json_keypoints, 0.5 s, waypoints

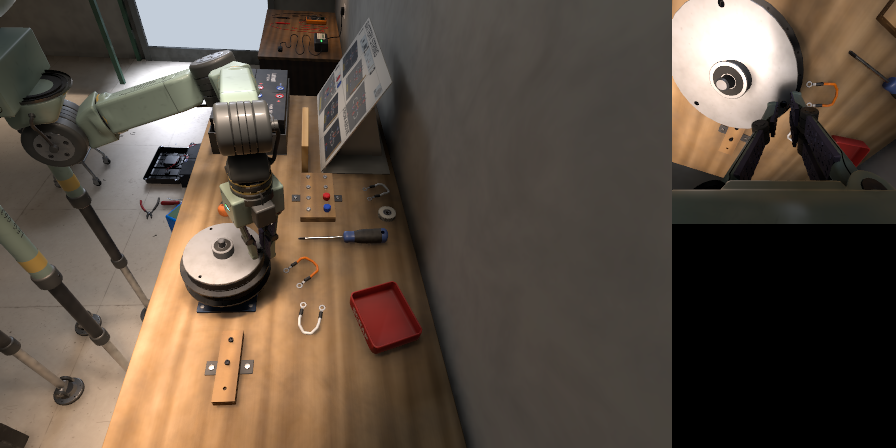R 627 -335 118, 0 0 -100, 92 39 0, 15. Camera 649 -766 636, 18 66 -73, 98 -19 7
{"arm": {"points": [626.4, -334.3, 238.2, 610.8, -341.3, 118.2, 642.7, -327.8, 118.2]}}

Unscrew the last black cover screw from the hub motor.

{"arm": {"points": [626.0, -335.1, 237.2, 617.1, -339.4, 117.2, 635.6, -331.7, 117.2]}}
